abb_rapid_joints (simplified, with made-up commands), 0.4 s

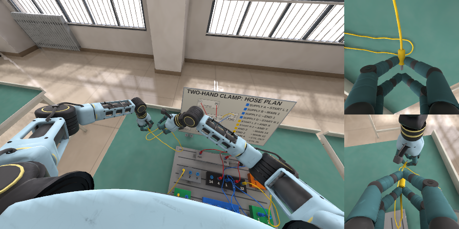R joints 39 15 -63 97 53 -60 73, 427 127 245, 12 66 -74, 98 -18 0, 0, tips 18 -3 132, 19 8 133, -19 8 132, -19 -6 132. L joints 60 45 -93 79 74 -62 -1, 480 256 102, -1 -3 -100, -77 64 -1, 5, tips 18 11 130, 19 -11 131, -19 -4 130, -19 6 130. Torso joints 902. Base. Camera 126 15 781, 58 11 -81, 18 -98 0
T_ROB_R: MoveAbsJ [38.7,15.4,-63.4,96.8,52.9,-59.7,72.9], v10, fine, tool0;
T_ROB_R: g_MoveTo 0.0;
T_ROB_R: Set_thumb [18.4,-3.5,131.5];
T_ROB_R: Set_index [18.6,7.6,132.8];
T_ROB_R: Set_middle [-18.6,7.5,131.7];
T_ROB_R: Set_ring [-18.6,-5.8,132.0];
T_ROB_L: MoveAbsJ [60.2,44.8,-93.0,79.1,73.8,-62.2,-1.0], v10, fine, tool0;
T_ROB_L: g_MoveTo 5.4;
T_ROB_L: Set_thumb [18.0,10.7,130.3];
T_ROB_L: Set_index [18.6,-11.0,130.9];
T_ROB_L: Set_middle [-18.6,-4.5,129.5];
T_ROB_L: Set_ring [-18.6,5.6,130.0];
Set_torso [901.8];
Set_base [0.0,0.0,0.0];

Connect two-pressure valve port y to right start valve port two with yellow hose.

T_ROB_R: MoveAbsJ [54.1,11.4,-65.4,90.9,74.0,-82.8,45.5], v200, fine, tool0;
T_ROB_R: Set_thumb [18.4,4.0,128.2];
T_ROB_R: Set_index [18.6,-7.4,126.3];
T_ROB_R: Set_middle [-18.6,-4.0,126.2];
T_ROB_R: Set_ring [-18.6,7.1,126.5];
T_ROB_L: MoveAbsJ [71.6,54.7,-86.1,95.6,85.8,-79.0,4.1], v400, fine, tool0;
T_ROB_L: g_MoveTo 0.0;
T_ROB_L: Set_thumb [18.1,-6.5,122.1];
T_ROB_L: Set_index [18.6,17.2,115.0];
T_ROB_L: Set_middle [-18.6,18.3,114.5];
T_ROB_L: Set_ring [-18.6,-18.6,114.6];
Set_torso [900.6];
Set_base [0.0,0.1,0.0];
